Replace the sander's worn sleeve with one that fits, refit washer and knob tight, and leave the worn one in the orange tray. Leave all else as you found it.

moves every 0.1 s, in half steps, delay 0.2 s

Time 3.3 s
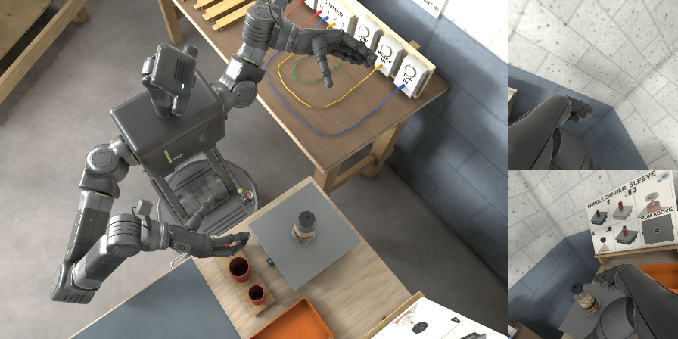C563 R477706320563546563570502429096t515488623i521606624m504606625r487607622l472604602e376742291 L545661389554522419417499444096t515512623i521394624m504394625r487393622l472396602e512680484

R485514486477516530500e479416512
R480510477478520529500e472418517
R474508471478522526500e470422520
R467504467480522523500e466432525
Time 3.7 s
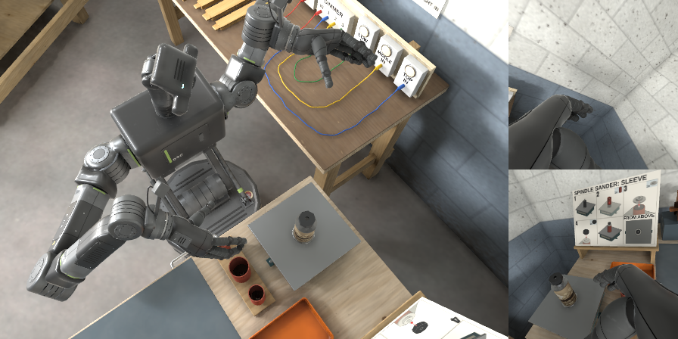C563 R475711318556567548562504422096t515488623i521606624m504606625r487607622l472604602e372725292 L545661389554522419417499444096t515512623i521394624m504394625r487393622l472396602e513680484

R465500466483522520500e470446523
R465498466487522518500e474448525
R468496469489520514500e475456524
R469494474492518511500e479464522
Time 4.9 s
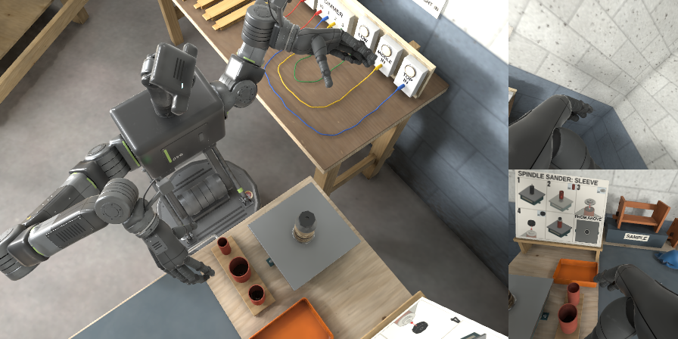C563 R462711305546587518536500407096t515488623i521606624m504606625r487607622l472604602e360703302 L545661389554522419417499444096t515512623i521394624m504394625r487393622l472396602e512679484

hold
Li498500500m500512501r500507501l500501501
Li496500500m500543488r500533498l502518507
Li495500500m501558464r502561474l505549500
Lm502542455r502553453l507562474
Li498500500m502518467r504528453l505541454
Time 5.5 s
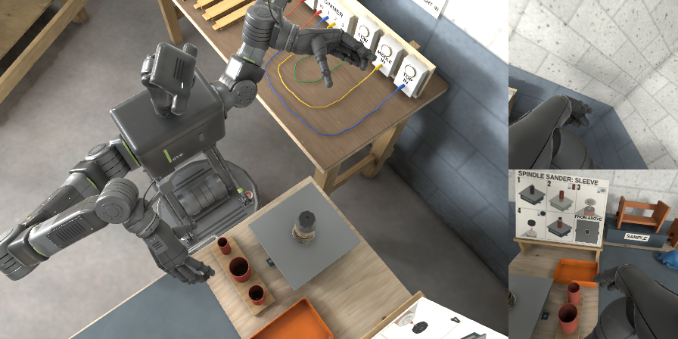C563 R462711305546587518536500407096t515488623i521606624m504606625r487607622l472604602e360703302 L545661389554522419417499444087t515512623i518395624m504426619r487418621l473408608e513680484

Lm501504486r502506474l503513460
Lm500502493r500501492l500500481
Lr500500495l500499494
Lm500500497
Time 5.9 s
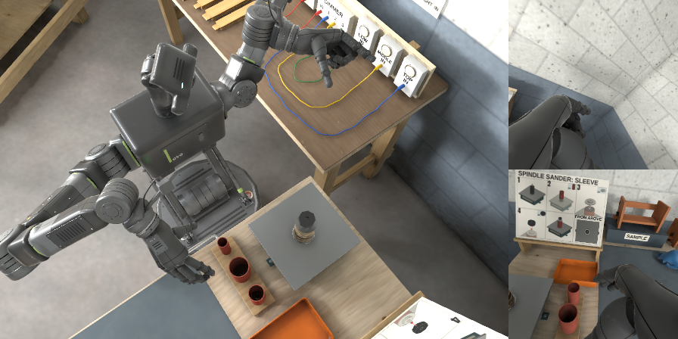C563 R462711305546587518536500407096t515488623i521606624m504606625r487607622l472604602e360703302 L545661389554522419417499444072t515512623i515395624m506456578r490460570l479461563e512680484

L505500504r500500498
L513500512500502503500r500500499
L525502524501504506500e512528521
L535506534503506510500e514540528
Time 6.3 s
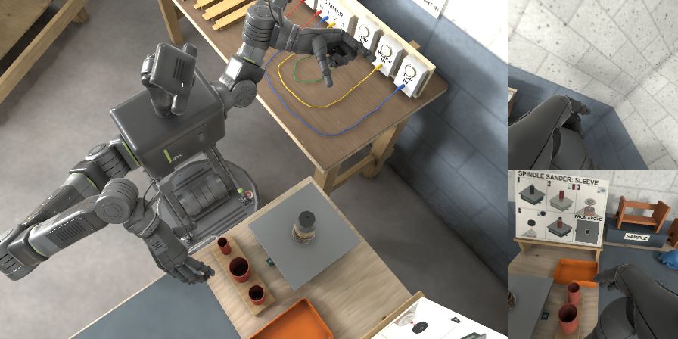C563 R462711305546587518536500407096t515488623i521606624m504606625r487607622l472604602e360703302 L546661390554522419417499444072t515512623i515394624m506456574r490460567l478461560e513681485

L544512541503510510500e519550534
L553518543503514512500e528562536
L556522542503520512500e532572534
L558532536503524512500e540584527
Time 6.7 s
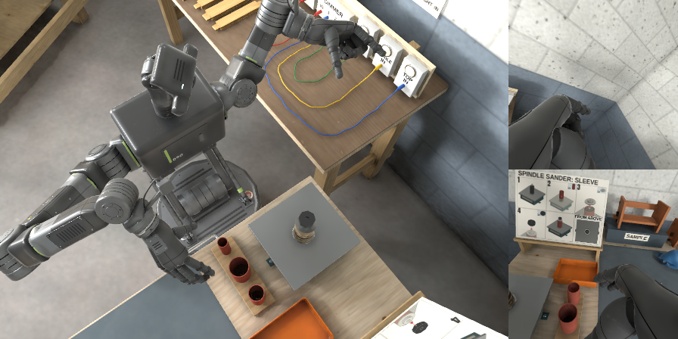C563 R462711305546587518536500407096t515488623i521606624m504606625r487607622l472604602e360703302 L553663396548526416414495449072t515512623i515394624m506456574r490460566l478461560e516687489

L558536526501530508500e547592521
L557542511501536506500e553596510
L550546493503544502500e559598495
L540550470505550496500e565598477
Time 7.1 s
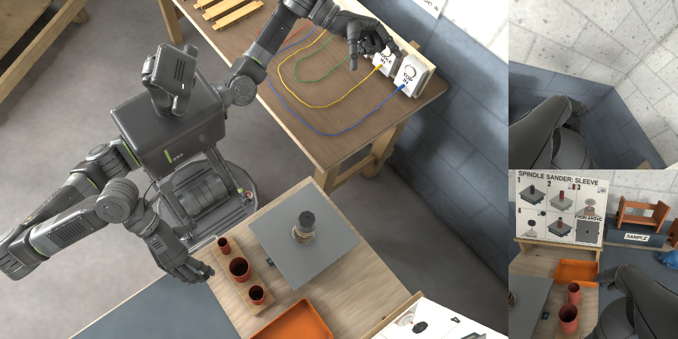C563 R462711305546587518536500407096t515488623i521606624m504606625r487607622l472604602e360703302 L564670403530530409407488466072t515512623i515394624m506456574r490460566l478461560e524704495

R498500499 L526552442507558488500e570594457
L508550416508562479500e570582440
L487548395509566472500e569566422
L463548379512568464500e566554409
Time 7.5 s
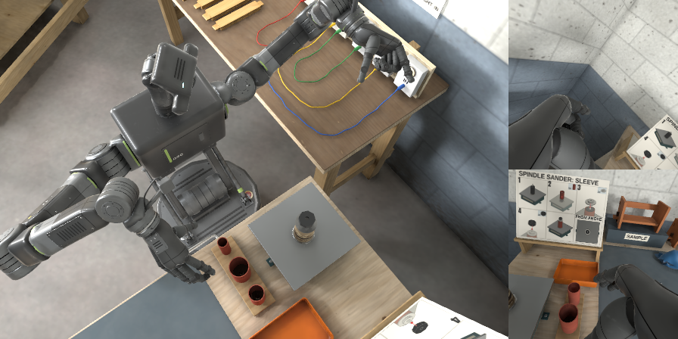C563 R462711305546587518536500407096t515488623i521606624m504606625r487607622l472604602e360703302 L571682393491534406400495507072t515512623i515394624m506456574r490460566l478461560e540727487

L444546375514568458500e560538400
L426538376513566452500e549520402
L414536385511562448500e538506406
L408532396507560448500e530502410
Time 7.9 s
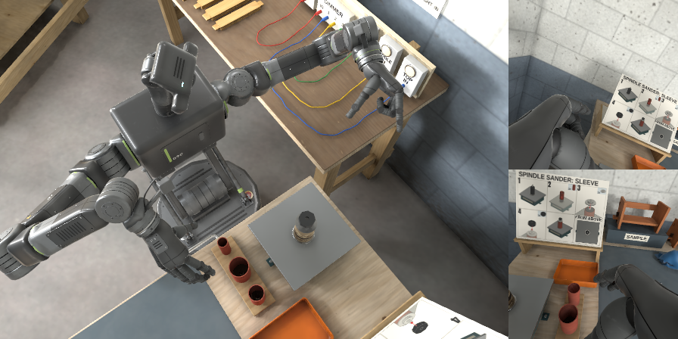C563 R462711305546587518536500407096t515488623i521606624m504606625r487607622l472604602e360702302 L562691372464547419413515548072t515512623i515394624m506456574r490460566l478461560e550735473

L404528408506558449500e523496412
L408526423503552452500e517492418
L414520435500546457500e511486426
L423518447499540462500e507488438
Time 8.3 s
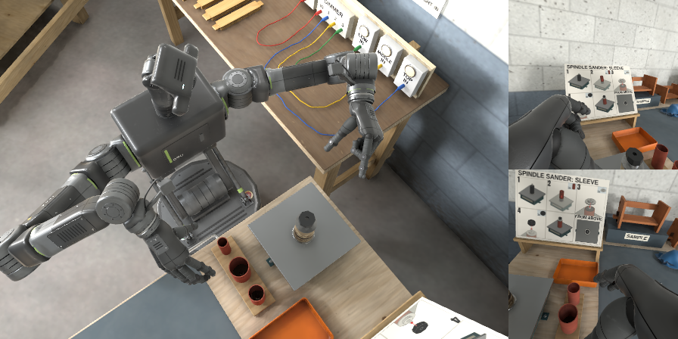C563 R462712305546587518536500407096t515488623i521606624m504606625r487607622l472604602e360703302 L541700350455568443455538581072t515512623i515394624m506456574r490460566l478461560e558735449

L433514457498532469500e503482450
L444512468499526474500e501486458
L460506480499520482500e500488473
L474504488498512489500e500496480
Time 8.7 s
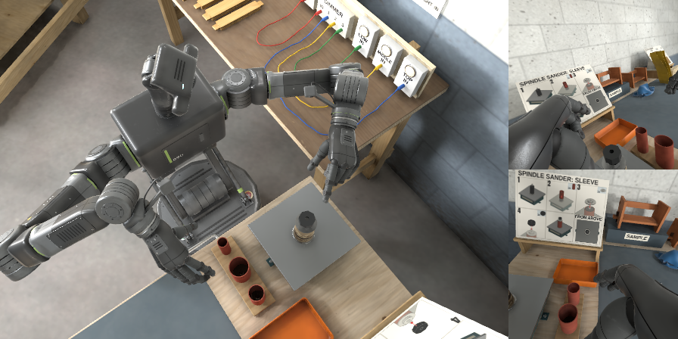C563 R462712305546587518536500407096t515488623i521606624m504606625r487607622l472604602e360703302 L529703341459578452483545588072t515512623i515394624m506456574r490460566l478461560e559733440

Le500500493
hold
L499498502500500500500
hold
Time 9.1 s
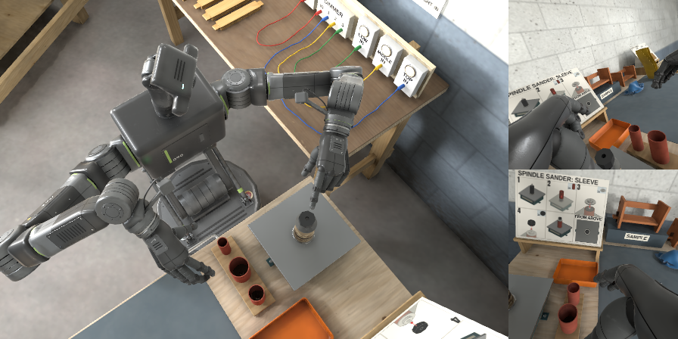C563 R462712305546587518536500407096t515488623i521606624m504606625r487607622l472604602e360703302 L525705339461580455492546588072t515512623i515394624m506456574r490460566l478461560e559731436

hold
hold
hold
L498496503
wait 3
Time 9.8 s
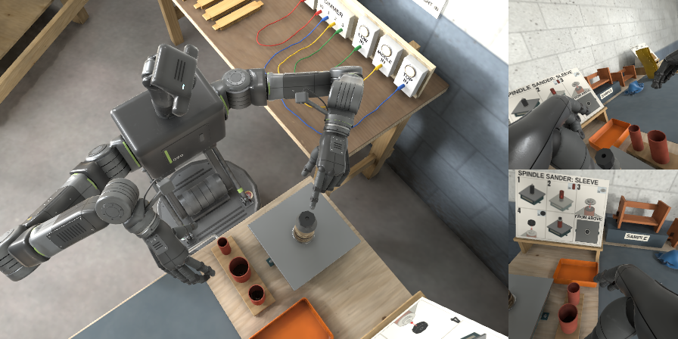C563 R462712305546587518536500407096t515488623i521606624m504606625r487607622l472604602e360703302 L525704339461580455493546588072t515512623i515394624m506456574r490460566l478461560e559731436

L497498500502504497500t500496501i500504501
L496500495506508492500t500490502i500509502
L495504486510514483500t500489501i500511501
L493508480515522476500t500487500i500513500
L492510471521530468500t500490500i500511500
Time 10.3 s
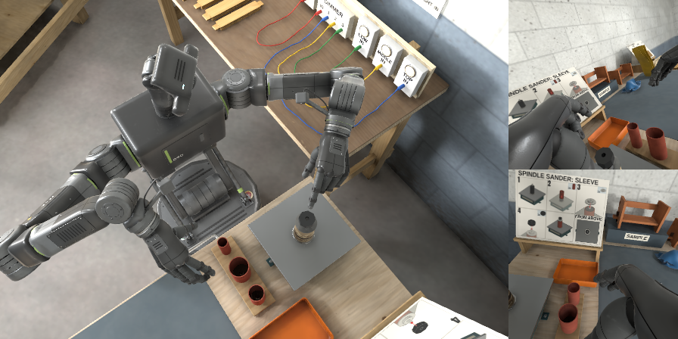C563 R462712305546587518536500407096t515488623i521606624m504606625r487607622l472604602e360703302 L525705338462583459497544590061t515505625i515401625m506456574r490460566l478461560e559731434

L491512466525534464500t500489500i500505500
L489514464527536458500t500495500i500505500
L488514466526536459500t500496500i500504500
L489512472522532464500t500496500i500505500
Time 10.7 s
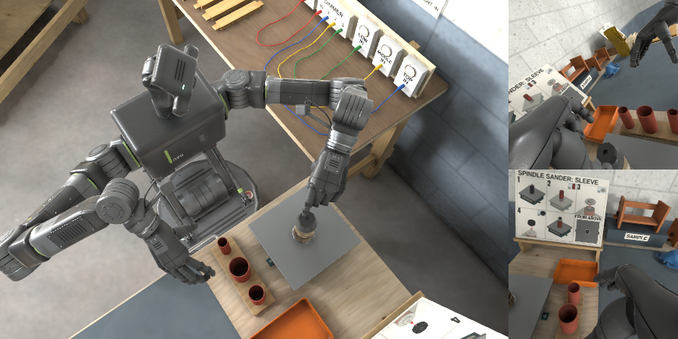C563 R462712305546587518536500407096t515488623i521606624m504606625r487607622l472604602e360703302 L524708333475595479525527593042t515491625i515413625m506456574r490460566l478461560e557725420

L491510476520526470500t501482498i501518498m500500497r500500497l501500498
L494508485514518478500t500499500i500503500m501500500r500500499l501500500
L496504492508512486500i499495500m500500501
L500500497r500500501
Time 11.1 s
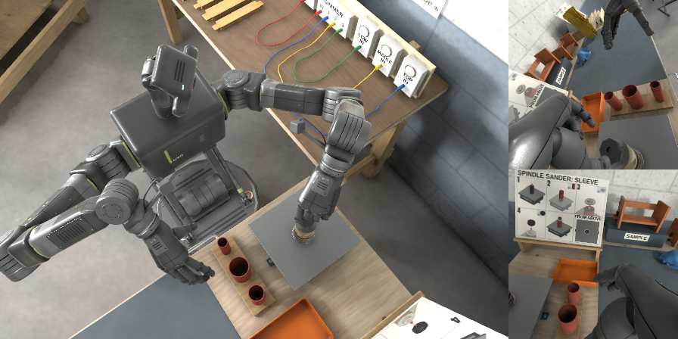C563 R462712304546587518536500407096t515488623i521606624m504606625r487607622l472604602e360703302 L523711328496600498548504588024t516480624i516427625m506456573r490460565l479460559e550717405

hold
Li500499500
L499498502500500500500t500501500
hold
hold
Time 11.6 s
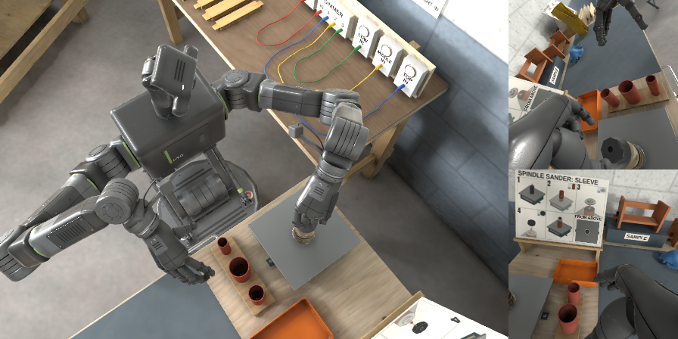C563 R462712305546587518536500407096t515488623i521606624m504606625r487607622l472604602e360703302 L523711327500600500551500586036t515488625i515418625m506456574r490460566l479461560e548715402

L500504503
L502512504500502500500
L502524504500504500500e509514512
L502534504500506500500
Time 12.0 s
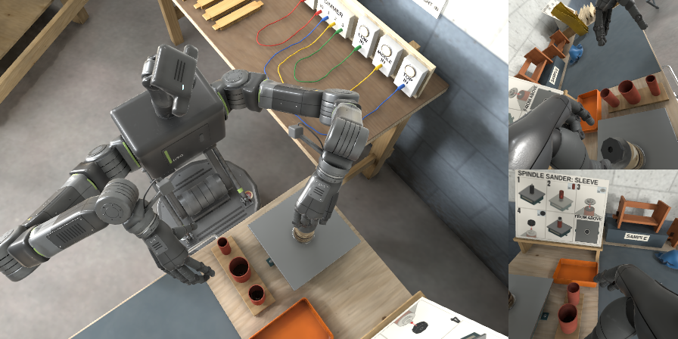C563 R462712304546587518536500407096t515488623i521606624m504606625r487607622l472604602e360703302 L523712327500600500551500586037t515489625i515418625m506456574r490460566l479461560e548715402

L504542505500506500500
L504544505500506500500
L502536504
L500528503
